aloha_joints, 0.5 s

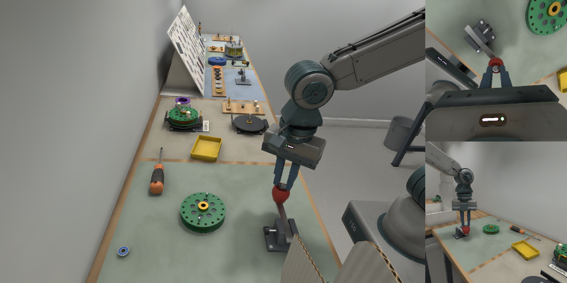R joints -5 2 -5 118 0 60 124, 433 -1 961, -1 0 -100, 83 -56 -1, 17. Torso joints 400. Camera 615 439 1348, -4 -83 -55, -100 1 6
[-0.082, 0.042, -0.089, 2.057, 0.005, 1.054, 2.157, 0.15, 0.400]

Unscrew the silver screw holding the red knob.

[-0.098, 0.041, -0.107, 2.056, 0.011, 1.056, 2.886, 0.15, 0.400]
